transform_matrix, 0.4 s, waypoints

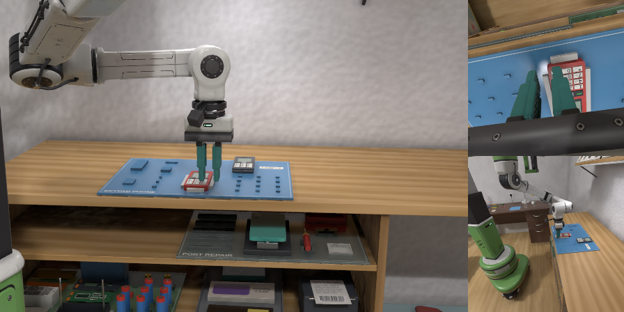R 646 -12 41, 0 0 -100, -27 96 0, 19. Base. Camera -453 -466 366, 91 33 -23, 34 -94 1
matrix: -0.962 -0.273 0.003 0.646 -0.273 0.962 0.001 -0.012 -0.003 0.000 -1.000 0.041; gripper: 0.019
base: 0.000 0.000 0.000

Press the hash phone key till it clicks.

matrix: -0.962 -0.273 0.003 0.653 -0.273 0.962 0.002 0.010 -0.003 0.001 -1.000 0.111; gripper: 0.060
